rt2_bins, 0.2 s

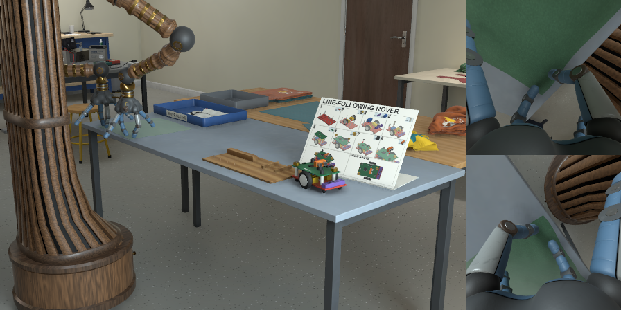R 289 -122 798, 0 0 -100, -15 99 0, 35, tips 0 -27 179, 143 0 160, 0 28 179, -146 0 157. L 303 159 799, 0 0 -100, -21 -98 0, 35, tips 0 27 179, 146 0 158, 0 -27 179, -146 0 157. Base. Camera -1114 -2597 1467, 61 74 -27, 77 -64 -1

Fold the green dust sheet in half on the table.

0 128 128 128 128 128 128 206 128 127 128 128 128 128 128 128 128 128 128 128 128 128 128 128 128 128 207 128 129 129 128 128 128 128 128 128 128 128 128 128 128 128
